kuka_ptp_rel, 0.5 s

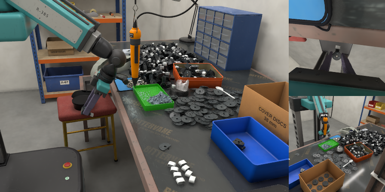R joints 17 55 6 -1 -86 -13, 331 -91 681, -49 14 -86, -10 -99 -10, 36. Torso joints 690. Camera 319 -1057 1196, 24 87 -43, 97 -26 2

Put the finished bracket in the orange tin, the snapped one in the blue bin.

PTP_REL {A1 -8.86, A2 11.39, A3 1.4, A4 0.23, A5 -12.63, A6 18.94}
GRIP(26.4)
